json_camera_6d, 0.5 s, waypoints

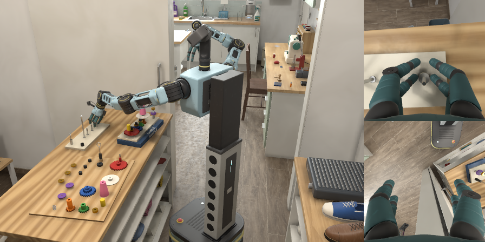R 100 -441 2259, 1 90 43, -68 32 -66, 112, tips 19 -66 131, 19 66 131, -19 66 131, -19 -66 131. L -576 10 2144, -42 76 50, 29 -41 86, 16, tips 19 17 132, 19 -15 131, -19 -21 131, -19 20 131. Base. Camera 979, -1 -90 -43
{"right": {"position": [0.100, -0.441, 2.259], "rotation": [0.736, 0.288, -0.613, -0.677, 0.323, -0.661], "gripper": 0.112, "thumb": [0.019, -0.066, 0.131], "index": [0.019, 0.066, 0.131], "middle": [-0.019, 0.066, 0.131], "ring": [-0.019, -0.066, 0.131]}, "left": {"position": [-0.576, 0.010, 2.144], "rotation": [-0.860, -0.508, 0.052, 0.295, -0.410, 0.863], "gripper": 0.016, "thumb": [0.019, 0.017, 0.132], "index": [0.019, -0.015, 0.131], "middle": [-0.019, -0.021, 0.131], "ring": [-0.019, 0.020, 0.131]}, "base": [0.000, 0.000, 0.000]}

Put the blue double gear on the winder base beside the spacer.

{"right": {"position": [0.100, -0.441, 2.259], "rotation": [0.736, 0.288, -0.613, -0.677, 0.323, -0.662], "gripper": 0.112, "thumb": [0.019, -0.066, 0.131], "index": [0.019, 0.066, 0.131], "middle": [-0.019, 0.066, 0.131], "ring": [-0.019, -0.066, 0.131]}, "left": {"position": [-0.568, -0.007, 2.126], "rotation": [-0.863, -0.504, 0.032, 0.275, -0.416, 0.867], "gripper": 0.049, "thumb": [0.019, 0.033, 0.131], "index": [0.019, -0.033, 0.132], "middle": [-0.019, -0.033, 0.131], "ring": [-0.019, 0.032, 0.131]}, "base": [0.000, 0.000, 0.000]}
